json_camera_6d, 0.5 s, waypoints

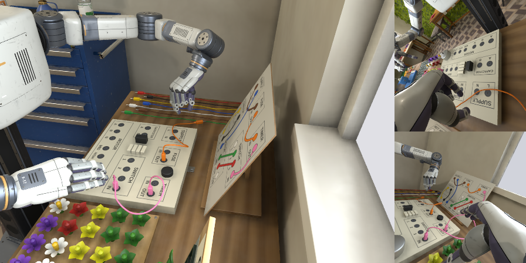R -260 109 640, 21 36 91, 84 -54 2, 96, tips 15 -12 123, 21 106 124, 4 106 125, -13 107 122, -28 104 102. L -44 -75 986, 8 88 47, 87 -29 40, 14, tips 15 -26 124, 15 -67 126, 6 -44 75, -10 -41 66, -21 -39 60. Base. Camera 661, 2 -80 -60
{"right": {"position": [-0.260, 0.109, 0.640], "rotation": [-0.501, -0.759, 0.416, 0.839, -0.544, 0.019], "gripper": 0.096, "thumb": [0.015, -0.012, 0.123], "index": [0.021, 0.106, 0.124], "middle": [0.004, 0.106, 0.125], "ring": [-0.013, 0.107, 0.122], "little": [-0.028, 0.104, 0.102]}, "left": {"position": [-0.044, -0.075, 0.986], "rotation": [-0.485, -0.378, 0.789, 0.871, -0.288, 0.398], "gripper": 0.014, "thumb": [0.015, -0.026, 0.124], "index": [0.015, -0.067, 0.126], "middle": [0.006, -0.044, 0.075], "ring": [-0.010, -0.041, 0.066], "little": [-0.021, -0.039, 0.060]}, "base": [0.000, 0.000, 0.000]}

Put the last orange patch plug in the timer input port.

{"right": {"position": [-0.260, 0.109, 0.639], "rotation": [-0.501, -0.759, 0.416, 0.839, -0.544, 0.019], "gripper": 0.096, "thumb": [0.015, -0.012, 0.123], "index": [0.021, 0.106, 0.124], "middle": [0.004, 0.106, 0.125], "ring": [-0.013, 0.107, 0.122], "little": [-0.028, 0.104, 0.102]}, "left": {"position": [-0.040, -0.119, 0.995], "rotation": [-0.004, -0.563, 0.826, 0.970, -0.203, -0.134], "gripper": 0.014, "thumb": [0.015, -0.026, 0.124], "index": [0.015, -0.067, 0.126], "middle": [0.006, -0.043, 0.074], "ring": [-0.010, -0.041, 0.066], "little": [-0.021, -0.039, 0.059]}, "base": [0.000, 0.000, -0.001]}
